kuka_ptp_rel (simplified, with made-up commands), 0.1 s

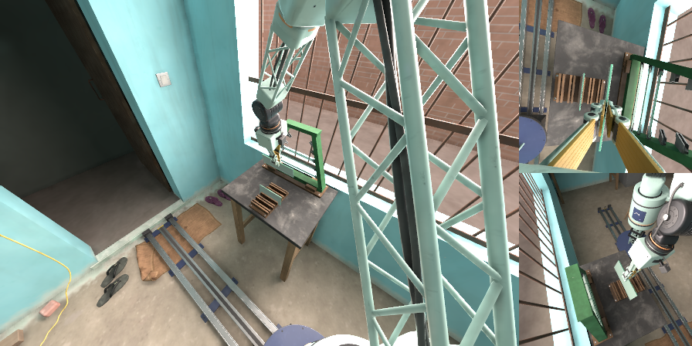R joints -25 34 109 -30 29 -10, 777 251 280, 27 -14 -95, 82 -48 30, 4. Torso joints 153. Base. Camera 62 223 849, 73 12 -68, 17 -99 0

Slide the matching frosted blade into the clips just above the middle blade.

PTP_REL {A1 -0.14, A2 -0.13, A3 0.22, A4 -7.83, A5 0.32, A6 6.88}
GRIP(0.0)
